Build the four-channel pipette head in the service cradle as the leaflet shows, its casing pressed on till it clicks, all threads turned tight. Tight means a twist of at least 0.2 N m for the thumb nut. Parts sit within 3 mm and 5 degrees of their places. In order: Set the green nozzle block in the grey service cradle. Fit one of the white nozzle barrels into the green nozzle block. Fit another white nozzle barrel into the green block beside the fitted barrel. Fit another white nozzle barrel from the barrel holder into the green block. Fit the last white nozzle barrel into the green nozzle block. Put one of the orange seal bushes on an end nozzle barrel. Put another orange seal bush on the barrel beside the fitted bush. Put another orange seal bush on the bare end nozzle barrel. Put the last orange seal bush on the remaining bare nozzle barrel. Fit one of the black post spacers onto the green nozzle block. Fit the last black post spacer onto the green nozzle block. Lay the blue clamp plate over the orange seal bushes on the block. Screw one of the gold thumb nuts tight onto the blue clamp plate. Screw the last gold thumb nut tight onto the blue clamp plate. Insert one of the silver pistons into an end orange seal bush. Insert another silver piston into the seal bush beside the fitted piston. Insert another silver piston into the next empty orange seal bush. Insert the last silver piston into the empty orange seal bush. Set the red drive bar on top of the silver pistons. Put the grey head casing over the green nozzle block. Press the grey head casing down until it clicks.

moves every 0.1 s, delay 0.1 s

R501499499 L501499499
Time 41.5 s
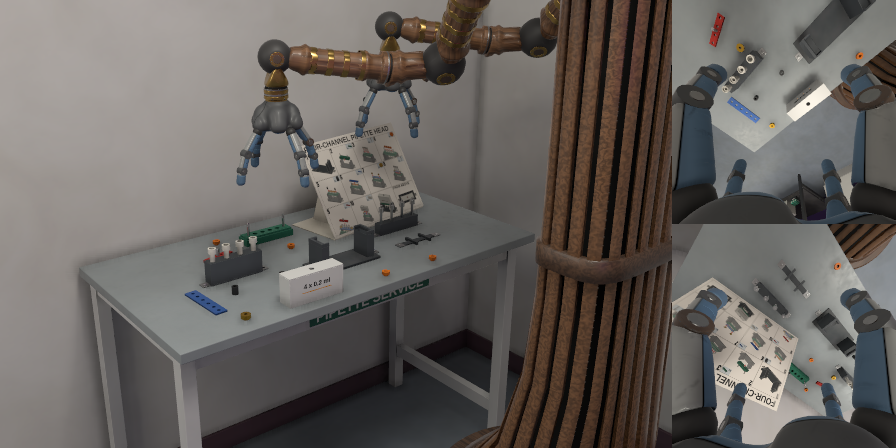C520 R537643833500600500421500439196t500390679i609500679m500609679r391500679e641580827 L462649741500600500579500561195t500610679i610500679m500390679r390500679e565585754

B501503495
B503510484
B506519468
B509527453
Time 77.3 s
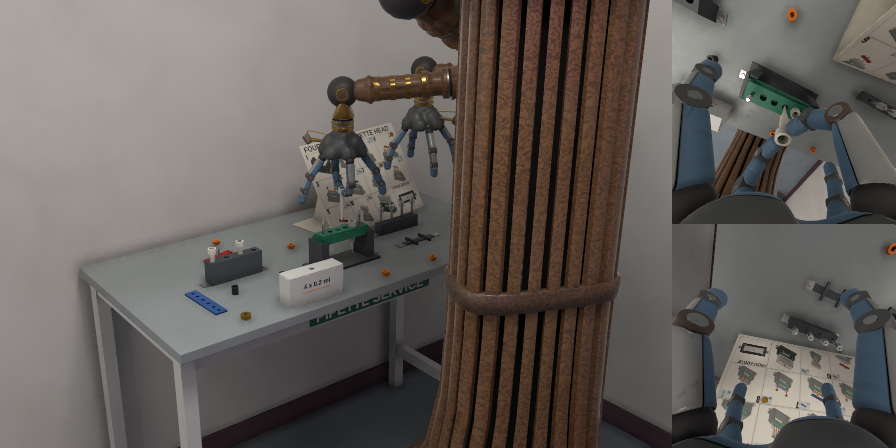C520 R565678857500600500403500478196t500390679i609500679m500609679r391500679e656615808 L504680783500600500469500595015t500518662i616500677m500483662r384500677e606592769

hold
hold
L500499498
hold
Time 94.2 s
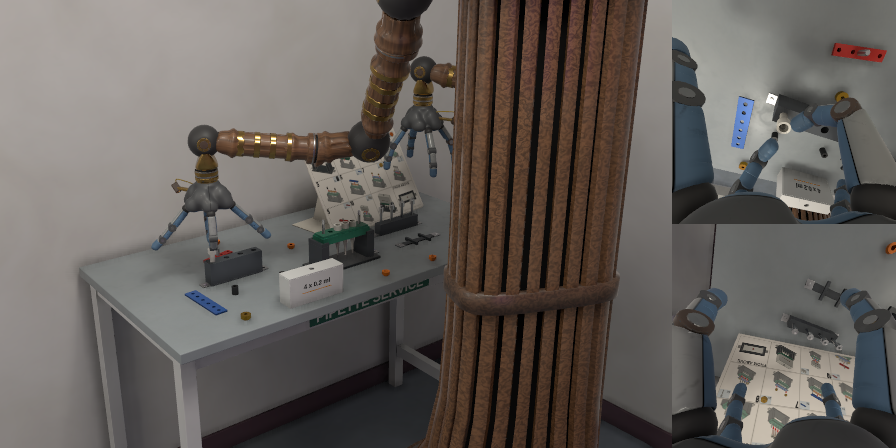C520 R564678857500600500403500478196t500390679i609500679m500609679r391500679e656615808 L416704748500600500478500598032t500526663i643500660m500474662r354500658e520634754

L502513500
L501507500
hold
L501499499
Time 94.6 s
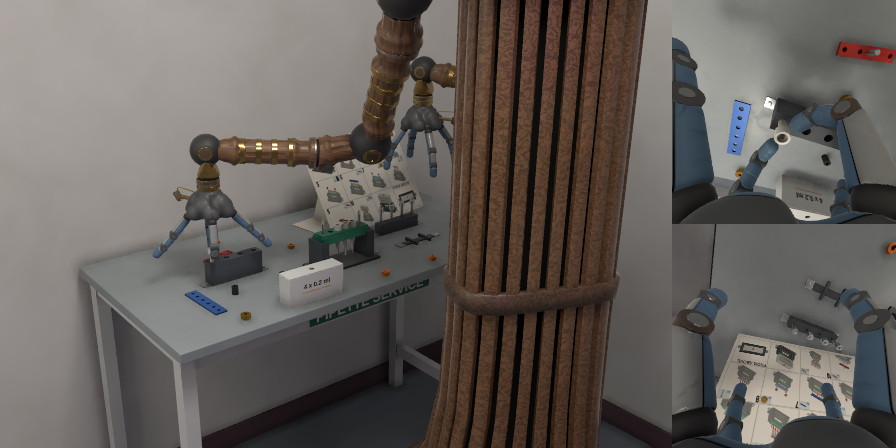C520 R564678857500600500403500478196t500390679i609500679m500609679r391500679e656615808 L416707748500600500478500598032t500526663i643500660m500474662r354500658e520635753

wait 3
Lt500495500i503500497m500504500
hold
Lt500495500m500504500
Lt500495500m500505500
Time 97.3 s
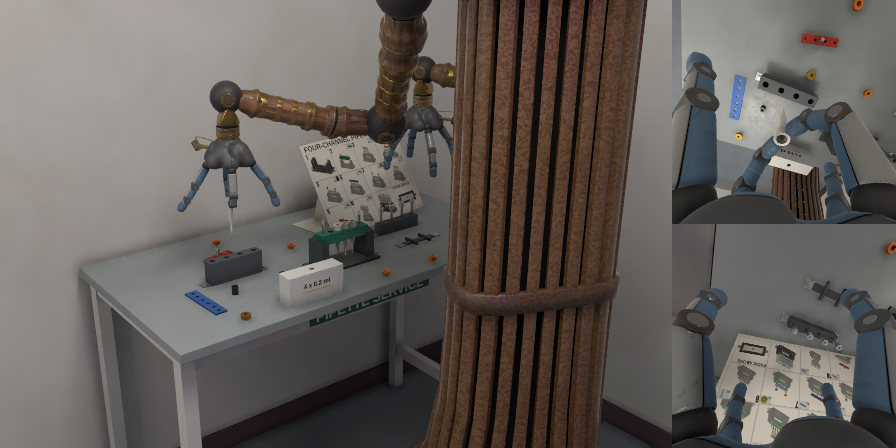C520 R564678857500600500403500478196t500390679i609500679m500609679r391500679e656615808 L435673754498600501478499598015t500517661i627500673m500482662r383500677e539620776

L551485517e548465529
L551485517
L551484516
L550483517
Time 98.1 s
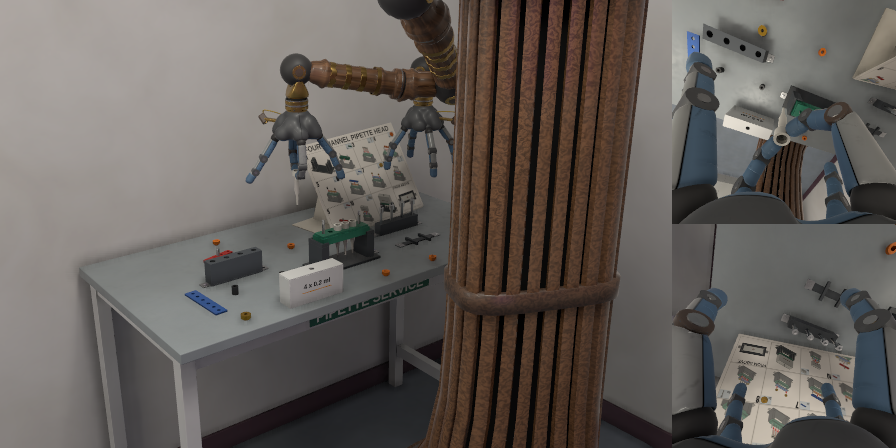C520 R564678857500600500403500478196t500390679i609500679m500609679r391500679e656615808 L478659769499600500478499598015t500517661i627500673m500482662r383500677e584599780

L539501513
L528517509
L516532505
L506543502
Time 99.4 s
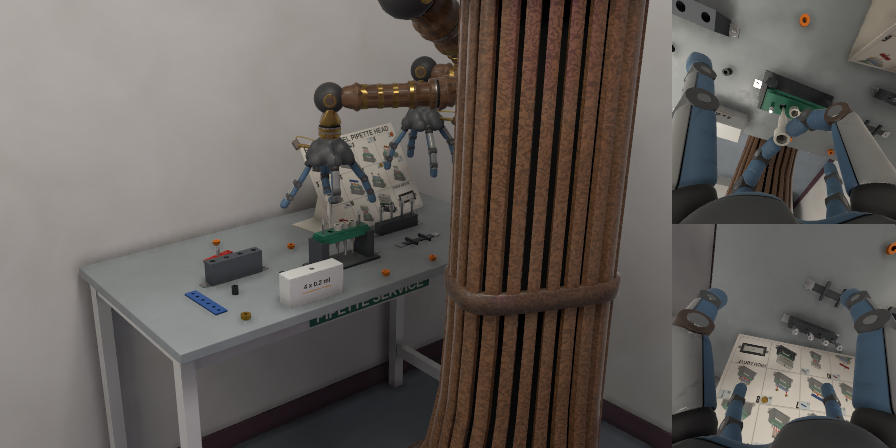C520 R564678857500600500403500478196t500390679i609500679m500609679r391500679e656615808 L494681775500600500478500598015t500517661i627500673m500482662r383500677e597601769

hold
L499499498
hold
L499500498
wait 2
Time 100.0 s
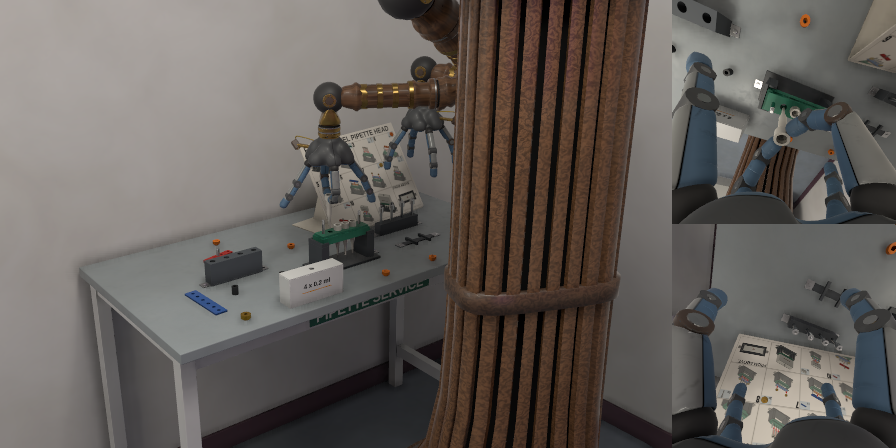C520 R564678857500600500403500478196t500390679i609500679m500609679r391500679e656615808 L493681775500600500478500598015t500517661i627500673m500482662r383500677e597601770

L500513499
L501528499
L501538499e496512492
L500541499e495514491
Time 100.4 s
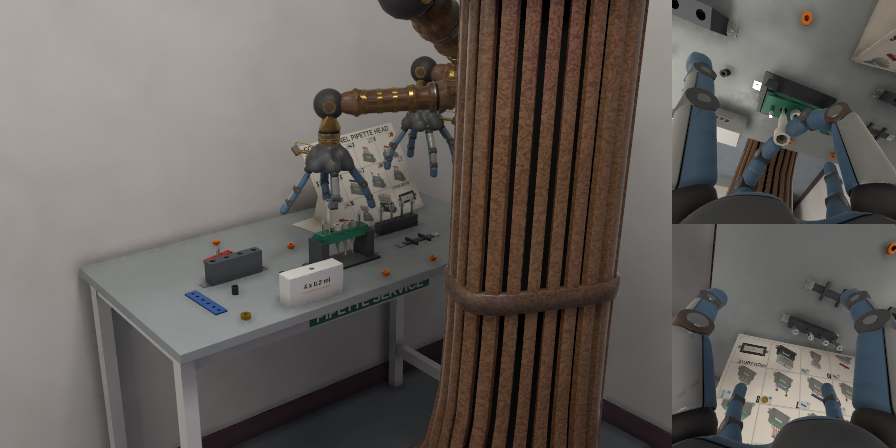C520 R564678857500600500403500478196t500390679i609500679m500609679r391500679e656615808 L494689775500600500478500598015t500517661i627500673m500482662r383500677e596604768

L500535499e495511493
L500525498
L500512499
hold
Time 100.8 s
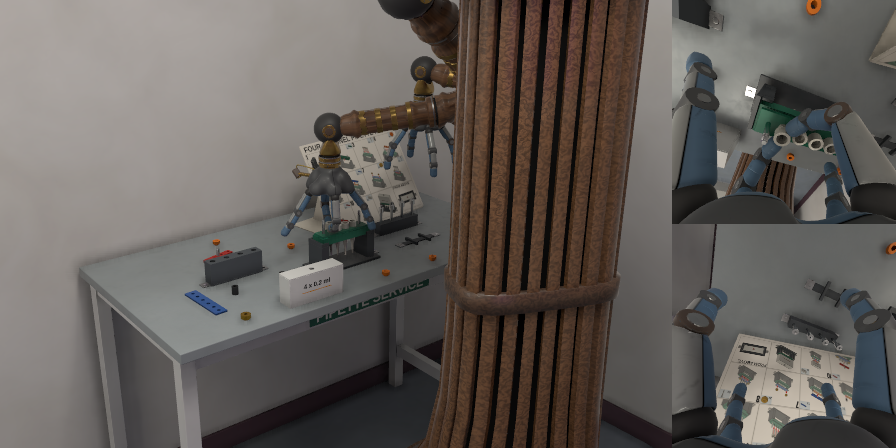C520 R564678857500600500403500478196t500390679i609500679m500609679r391500679e656615808 L494703775500600500478500598015t500517661i627500673m499482661r383500677e594607765

hold
hold
Ri506500498r494500498
Ri516500493r484500493
Ri524500488r476500488
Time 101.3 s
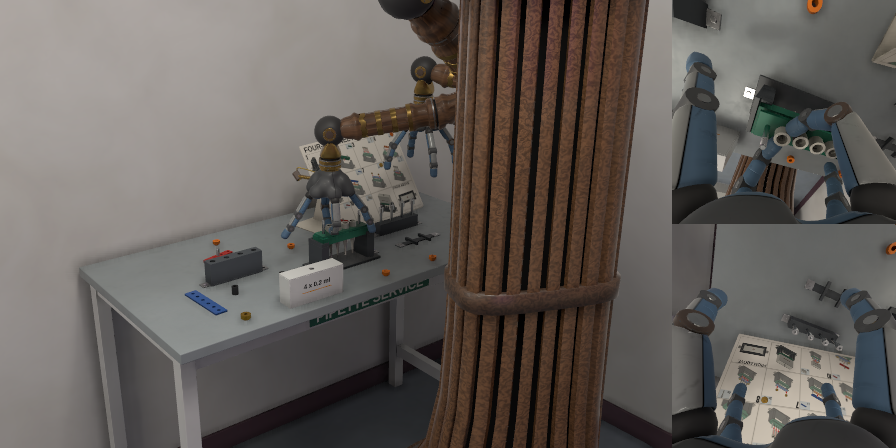C520 R564678857500600500403500478196t500390679i613500678m500609679r387500678e656615808 L494703775500600500478500598015t500517661i627500673m499482661r383500677e594607765

Ri528500482r472500482
Ri519500487r481500487
Ri513500490r487500490
hold
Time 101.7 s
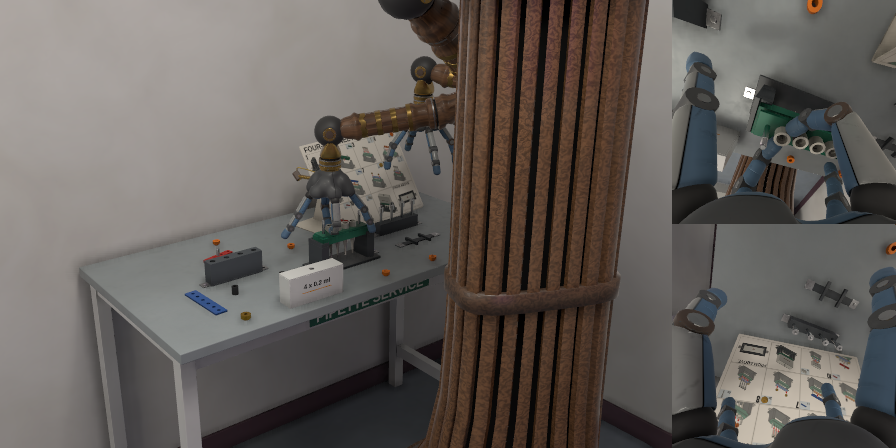C520 R564678857500600500403500478196t500390679i641500661m500609679r359500661e656615808 L494703775500600500478500598015t500517661i627500673m499482661r383500677e594607765

hold
Rt500503500m500498500 Lt500495497i502500499m500507495r501500500
Rt500508500m500492500 Lt500498499i501500500m500503498
Rt500512500m500488500 Lt500501500m500499500r499500500
Rt500510500m500489500 Lt500501500i499500501r499500500
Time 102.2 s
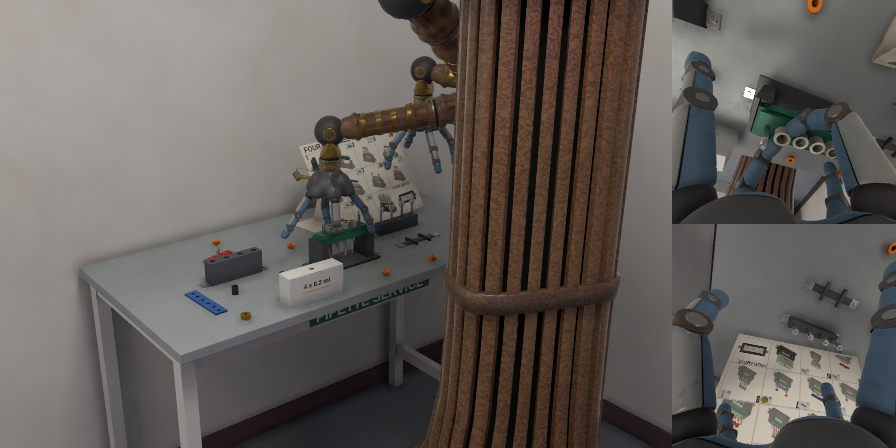C520 R564678857500600500403500478188t500396679i646500658m500604679r354500658e656615808 L494703775500600500478500598016t500517662i628500672m499482662r384500677e594607765

Rt500508500m500489500 Lt500502500m500498500
Rt500505500m500489500 L500498499t500502499
Rt500505500m500489500 L500488499t500506500i504500497m501495500r495500497
R500497499t500506500m500489500 L498477500t500506500i511500492m501495500r484500491
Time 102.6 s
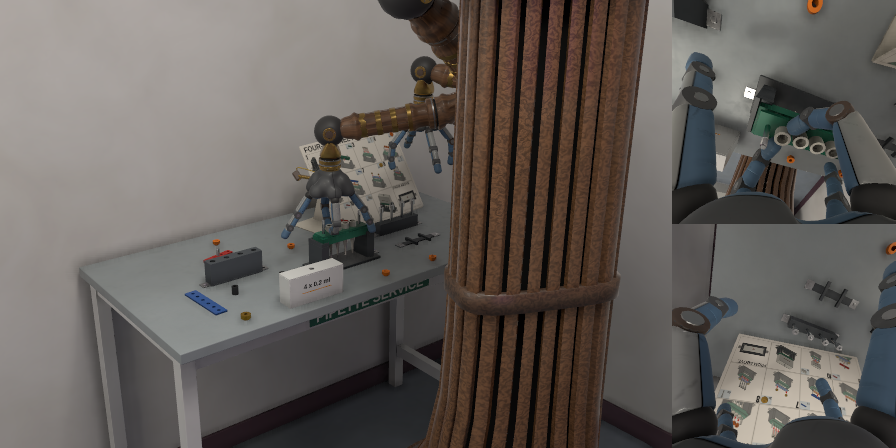C520 R564678857500600500403500478163t500407679i646500658m500589679r354500658e656615808 L494702775500600500478500598021t500520662i626500673m499479662r383500677e595606766

R500487499t500507500m500489500 L490466503t500504501i511500492m501496501r483500490e495495510
R500476498t500508500m500489500 L482459507i512500491r482500488e487496515
R501474494t500508500m500489500 L475459511500499500500i510500492r486500489e479496521
R503479488t500508500m500489500 L471461515500497500500i508500493m500499500r489500491e473494525
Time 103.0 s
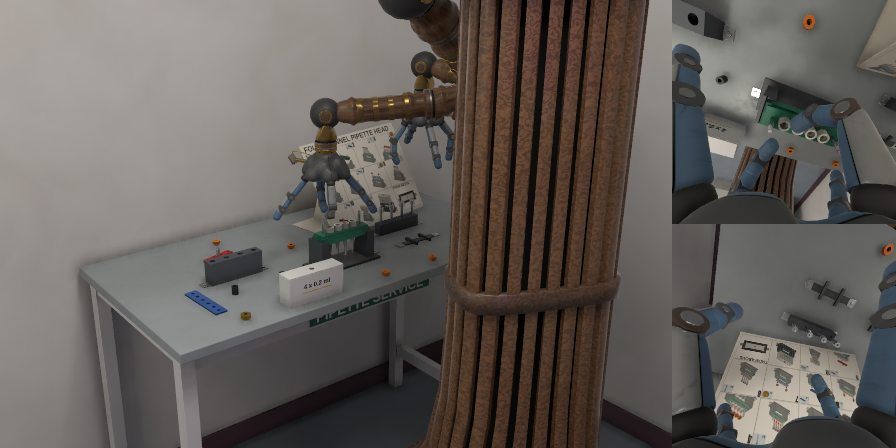C520 R565671857500600500402500478141t500416679i646500658m500576679r354500658e657614809 L488687777499600500478500598031t500525663i639500664m500475663r363500665e591604772

R506492478t500508500m500488500 L468465519500495500500e468493527
R509506469t500508500m500488500 L466468523500493500500
R512516459t500508500m500488500 L466473528500491500500i502500499r498500499
R514519454t500509500m500487500 L466477531501489500500
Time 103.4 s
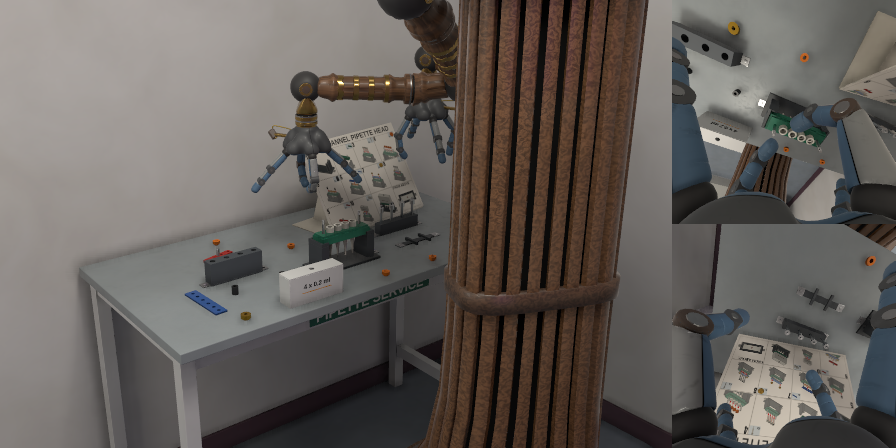C520 R568670846500600500403500478116t500426679i646500658m500562679r354500658e662620802 L474672787500600499470500595031t500525663i645500658m500474663r355500658e577599784

R514520451t500511500m500487500 L466483534501487500500
R514521451t500512500m500487497e515522468 L466486536500486500500
R515521452t500512500m500487491e516520467 L466488537500485501500i501500499
R515521452t500513499m500488488e515519465 L466489538501485501500i502500498
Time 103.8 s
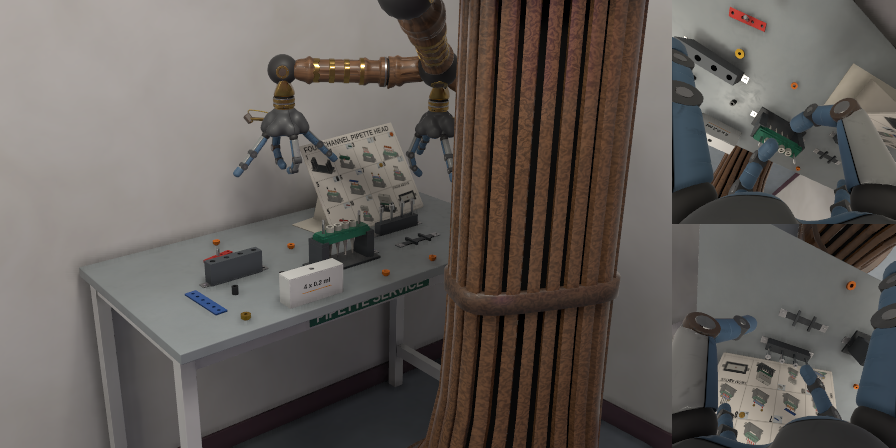C520 R573679826499600501403499478087t500440679i646500658m500546678r354500658e670631786 L460665802501600499451501587032t500525663i644500659m500474663r354500657e561591796

R515521452t500513499m500488487e515517465 L467490537501485501500
R515521452t500513494m500489492e516513468 L468490537501485501500
R515521452t500512491m500490496e519508473 L468489537501485501500
R514522452499501499500t500510488m500497499 L470491535501485501500
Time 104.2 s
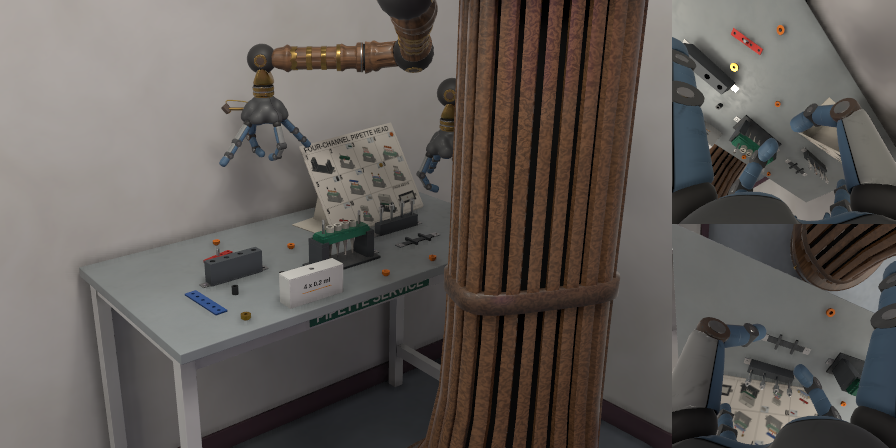C520 R579688805499600501402499478055t500457675i646500658m500531664r354500658e678637771 L445661819501600499432501574032t500525663i644500659m500474663r354500658e545582803

R511524455499504499500t500511489m500496499 L476499529501488501500
R507526459499508499500t500510493 L482507522501492501500
R500526467499513499500t500508497 L490516513502495501500
R493524476499516499500t500502501 L497520505
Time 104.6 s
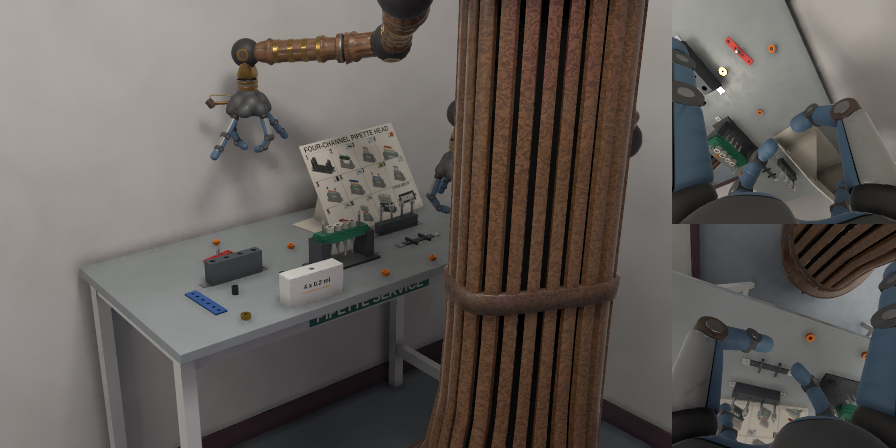C520 R582698787499600501401500487036t500470663i646500658m500526663r354500658e684639763 L435661831501600499421501562032t500525663i644500659m500474663r354500658e534579804

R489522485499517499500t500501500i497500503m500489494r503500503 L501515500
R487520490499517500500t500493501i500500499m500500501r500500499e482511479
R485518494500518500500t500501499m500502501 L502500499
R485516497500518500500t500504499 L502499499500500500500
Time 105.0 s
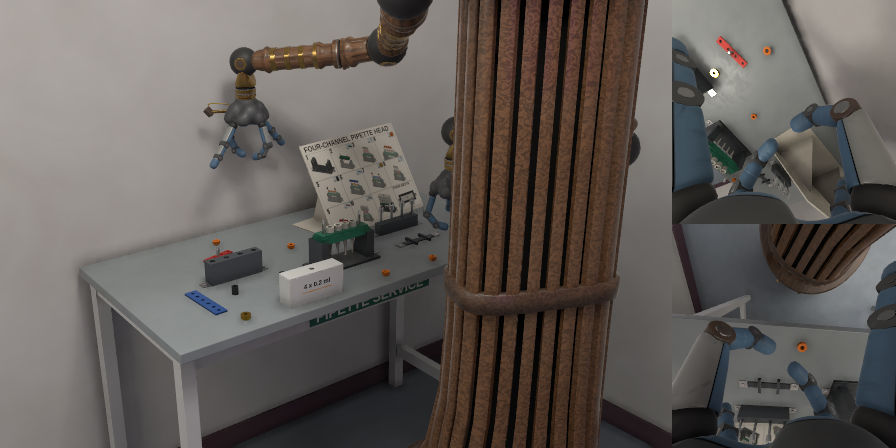C520 R577708781500600500401500513034t500469664i644500660m500522661r356500660e677643755 L434666831500600500421500561032t500525663i644500659m500474663r354500658e534581803

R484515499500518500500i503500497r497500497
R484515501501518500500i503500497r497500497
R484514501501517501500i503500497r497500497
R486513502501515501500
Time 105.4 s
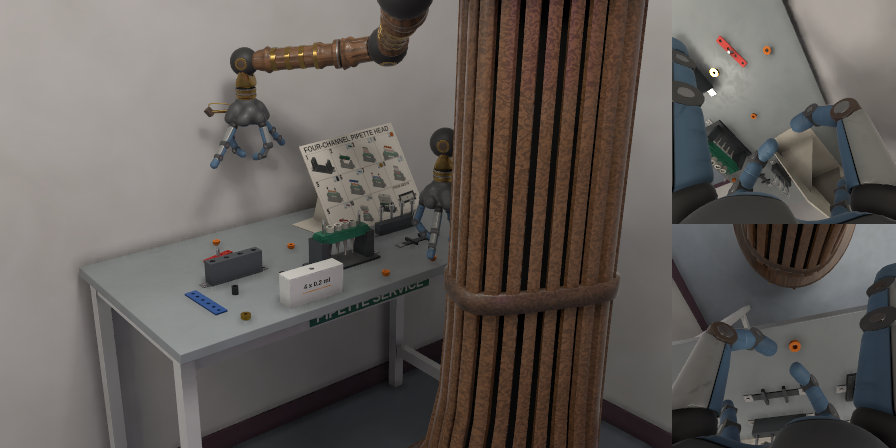C520 R570715781501600500408501540032t500474662i641500662m500526662r359500662e667646748 L434666831500600500421500561032t500525663i644500659m500474663r354500658e534581803

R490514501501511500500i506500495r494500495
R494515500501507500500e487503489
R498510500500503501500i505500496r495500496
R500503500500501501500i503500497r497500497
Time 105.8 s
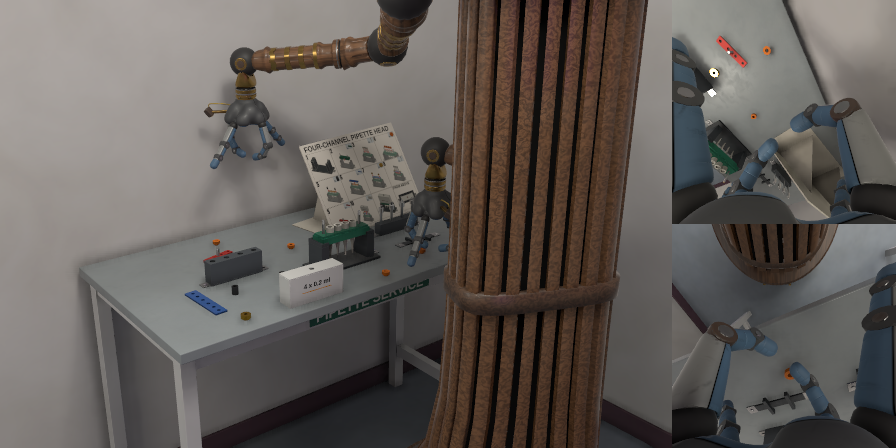C520 R565722782501600500415501553032t500475662i644500659m500526663r356500659e662648744 L434666831500600500421500561032t500525663i644500659m500474663r354500658e534581803

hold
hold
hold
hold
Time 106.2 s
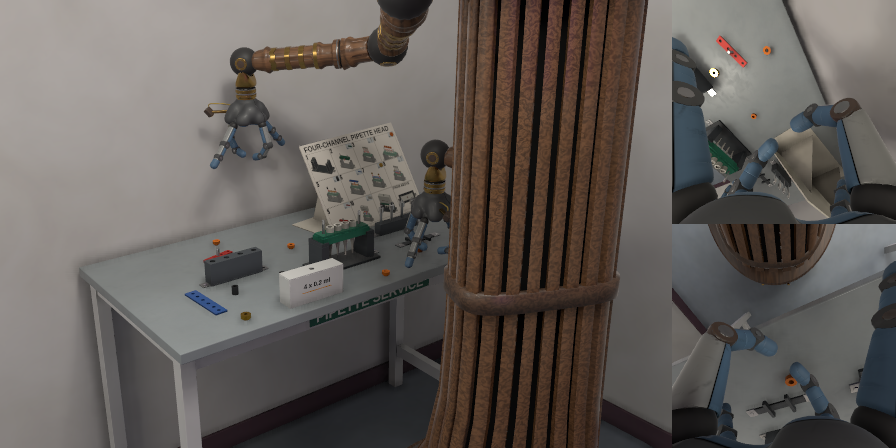C520 R565722782500600500416500554032t500475662i646500657m500526663r354500657e662648744 L434666831500600500421500561032t500525663i644500659m500474663r354500658e534581803

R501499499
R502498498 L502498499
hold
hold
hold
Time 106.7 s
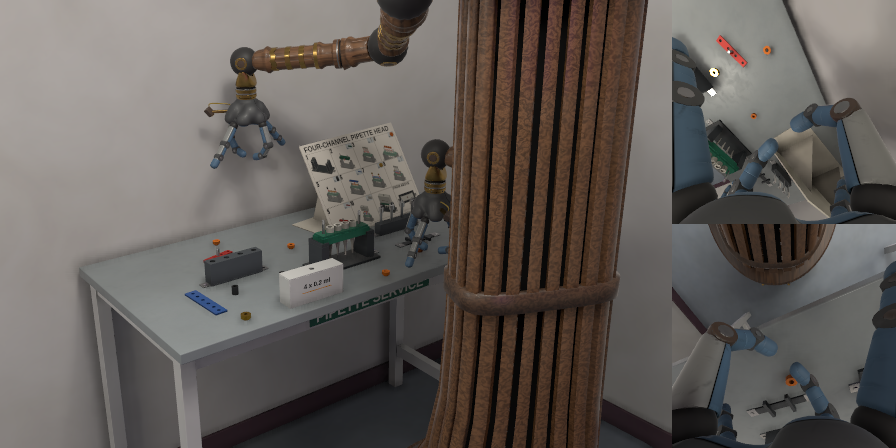C520 R565721782500600500416500554032t500475662i646500657m500526663r354500657e663648744 L435666831500600500421500561032t500525663i644500659m500474663r354500658e534581803

R500493501500496500500
R499488504500490500500
R498490507500482500500
R497495510500475500500
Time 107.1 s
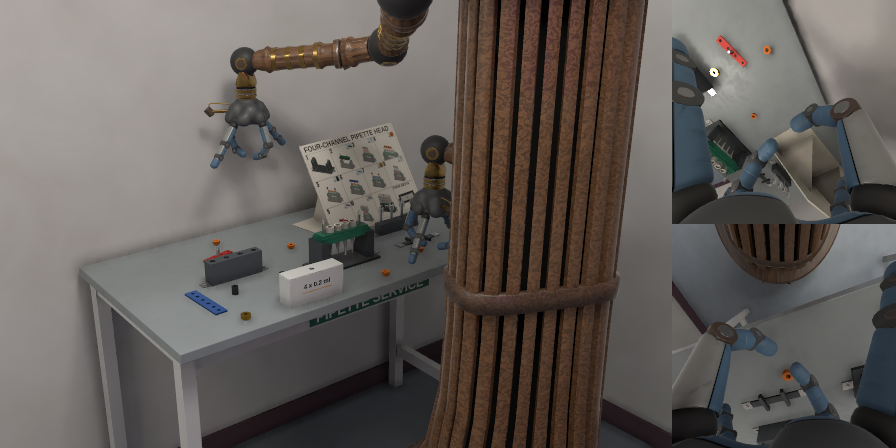C520 R565718784500600500408500540032t500475662i646500657m500526663r354500657e662648745 L434666831500600500421500561032t500525663i644500659m500474663r354500658e534581803

R495498511501470500500e486502496
R495500512501467500500e484502493
R495500513500466500500
R495500513500467500500
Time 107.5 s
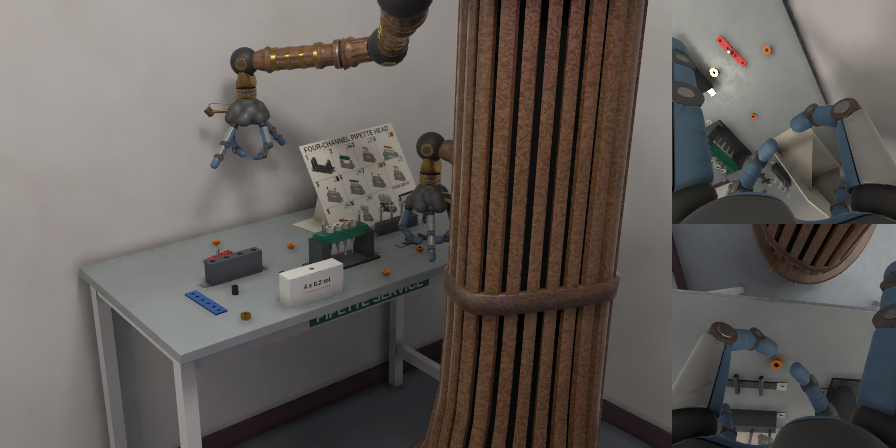C520 R562718789500600499400500492032t500475662i646500657m500526663r354500657e655648743 L434666831500600500421500561032t500525663i644500659m500474663r354500658e534581803

R496500510501474500500
R498500507501481501500
R499500506501485501500e489501491
R499500505501485500500e491500497
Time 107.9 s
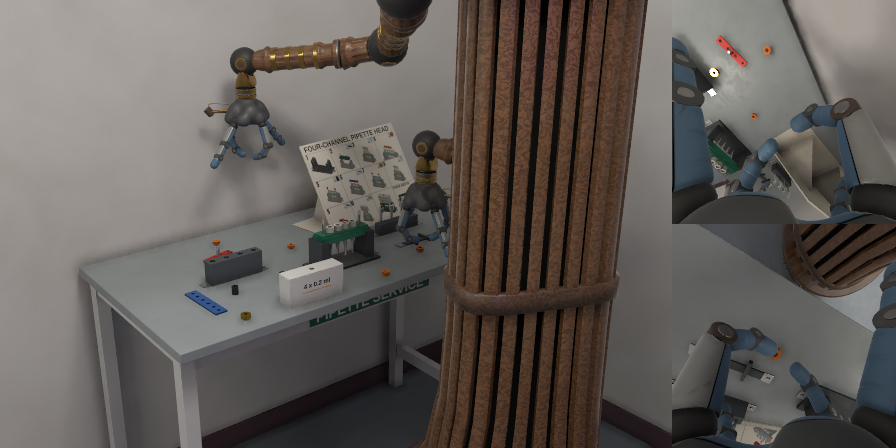C520 R560718794500600499408500460032t500474662i646500657m500526663r354500657e650649740 L434666831500600500421500561032t500525663i644500659m500474663r354500658e534581803

R498501505501482500500e501498517
R498501509501477500500
R497503510500477501500 L502499500
R498507508500482501500
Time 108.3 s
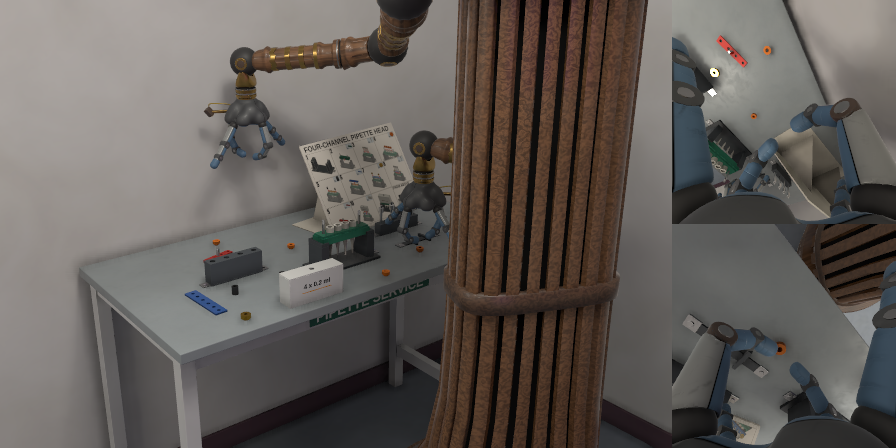C520 R559719797500600500425500433032t500475662i646500657m500526663r354500657e652647750 L434666831500600500421500561032t500525663i644500659m500474663r354500658e534581803

R500508504500489500500
R500503501500495501500
R501500499500499501500
hold
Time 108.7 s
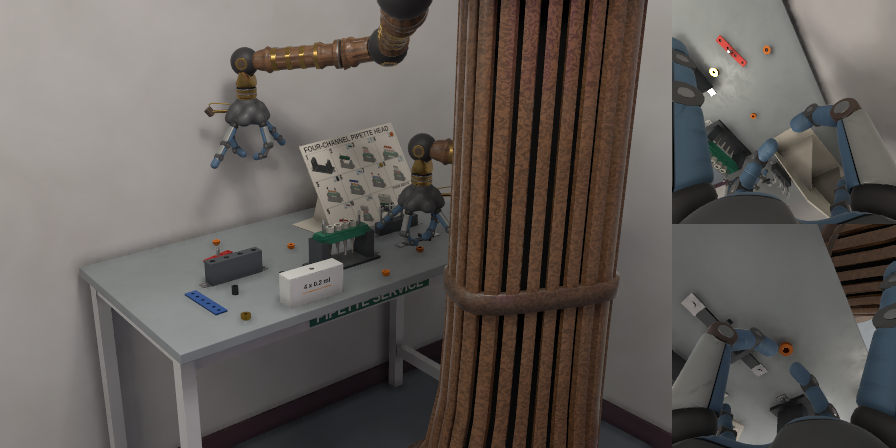C520 R558721799500600500433500426032t500475662i646500657m500526663r354500657e653646754 L435666832500600500421500561032t500525663i644500659m500474663r354500658e534581803

hold
hold
hold
R501507497
R501514496
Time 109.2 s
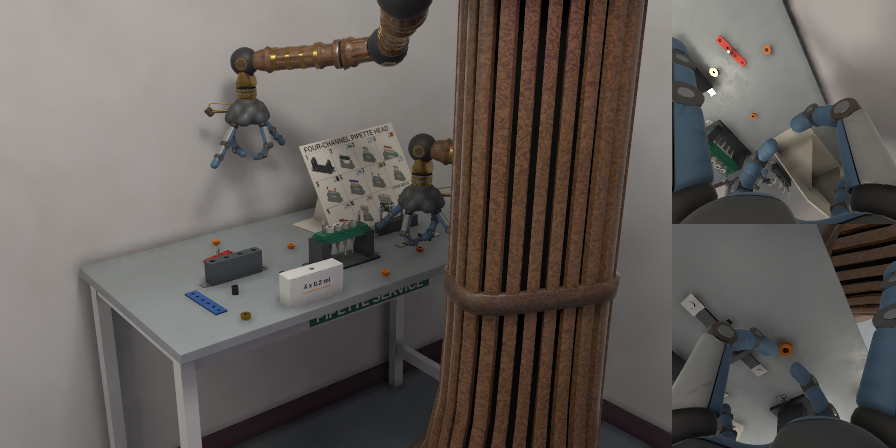C520 R558723798500600500433500426032t500475662i646500657m500526663r354500657e653646754 L435666832500600500421500561032t500525663i644500659m500474663r354500658e534581803

R501516497
R501514498
R501508499
hold
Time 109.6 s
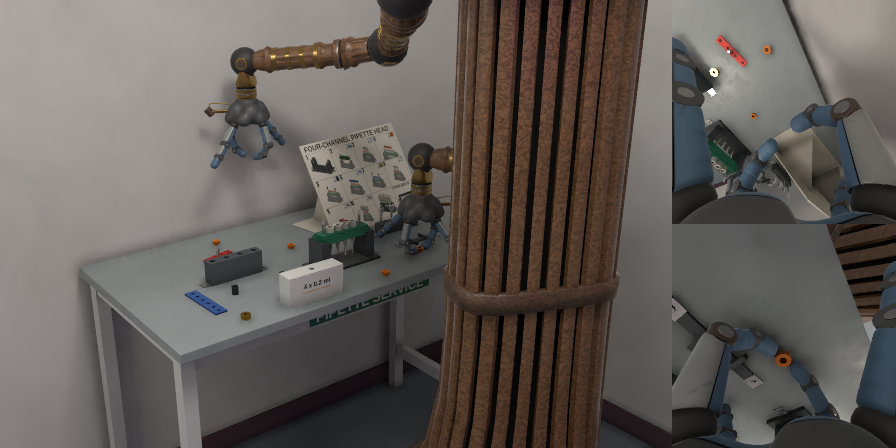C520 R558729798500600500433500426031t500475662i646500657m500525662r354500657e652646754 L435666832500600500421500561032t500525663i644500659m500474663r354500658e534581803

Rt500499501
Rm500501501
Rt500502501m500498501
R501498499t500504501m500496501
hold
R502498499t500505500m500495500
